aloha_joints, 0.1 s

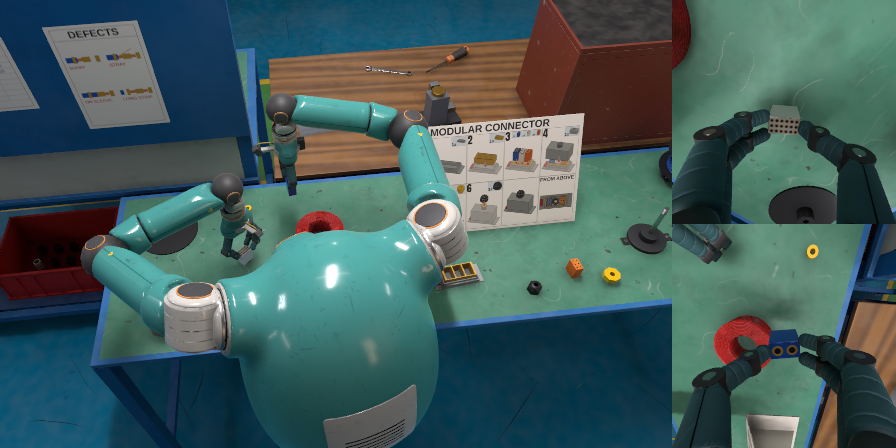R joints 86 39 -59 93 85 -101 78, 467 -66 166, 0 0 -100, 99 -14 0, 29, tips 0 -23 145, 12 24 146, -12 24 146. L joints 69 46 -63 116 -105 94 -160, 377 104 58, 0 0 -100, -49 87 0, 29, tips 0 23 145, 12 -23 146, -12 -23 146. Torso joints 481. Base. Camera -519 172 1221, 59 -22 -78, -37 -93 -2
[1.212, 0.806, -1.092, 2.020, -1.841, 1.644, -2.795, 0.23, 0.000, 0.023, 0.145, 0.012, -0.023, 0.146, -0.012, -0.023, 0.146, 1.499, 0.677, -1.023, 1.621, 1.483, -1.766, 1.357, 0.23, 0.000, -0.023, 0.145, 0.012, 0.024, 0.146, -0.012, 0.024, 0.146, 0.481, 0.000, 0.000, 0.000]

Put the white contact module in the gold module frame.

[1.231, 0.815, -1.063, 2.024, -1.806, 1.671, -2.695, 0.12, 0.000, 0.014, 0.141, 0.012, -0.015, 0.144, -0.012, -0.015, 0.144, 1.499, 0.677, -1.023, 1.620, 1.483, -1.765, 1.356, 0.11, 0.000, -0.014, 0.142, 0.012, 0.016, 0.144, -0.012, 0.017, 0.144, 0.481, 0.000, 0.000, 0.000]
